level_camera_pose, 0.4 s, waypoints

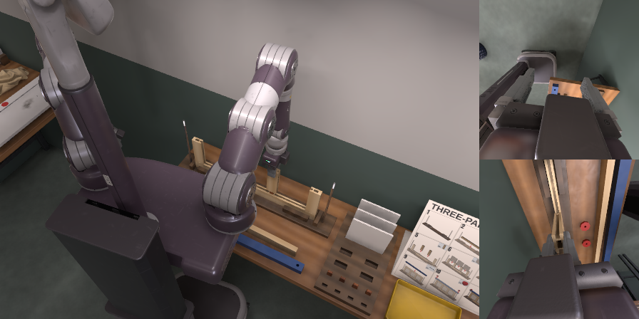R 100 1079 809, 0 100 1, -49 0 -87, 19. L -493 1073 891, 0 100 -1, 49 1 87, 94. Base. Camera 1276, -1 78 62, 100 2 0
R525770452500600501451500413019 L377768473500600499549501587094 B500500500

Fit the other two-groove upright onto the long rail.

R525772452500600501451501413000
